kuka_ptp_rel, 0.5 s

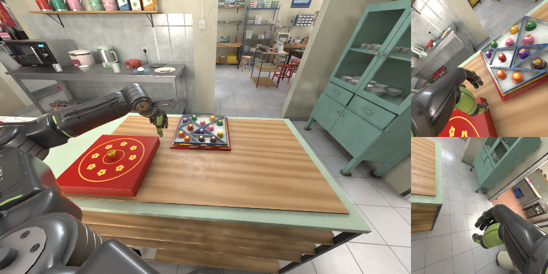R joints 102 106 -59 126 -88 96 -146, 289 -445 229, 0 0 -100, 97 -25 0, 15, tips 15 32 125, 21 62 125, 4 62 125, -12 62 122, -27 64 109. L joints 91 82 -81 111 63 -77 57, 466 445 108, 1 0 -100, -89 -45 -1, 44, tips 15 -17 125, 24 -76 126, 7 -76 125, -10 -40 66, -22 -39 60. Torso joints 315. Base. Head 27 39. Camera 96 39 475, 70 36 -62, 46 -89 0

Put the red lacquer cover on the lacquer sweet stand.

R: PTP_REL {A1 -0.79, A2 -0.19, A3 1.04, A4 -0.26, A5 0.23, A6 0.17, A7 0.02}
R: GRIP(14.7)
L: PTP_REL {A1 3.28, A2 23.41, A3 -1.00, A4 8.75, A5 7.93, A6 5.09, A7 -14.49}
L: GRIP(44.3)
SET_torso({t1 -2.1})
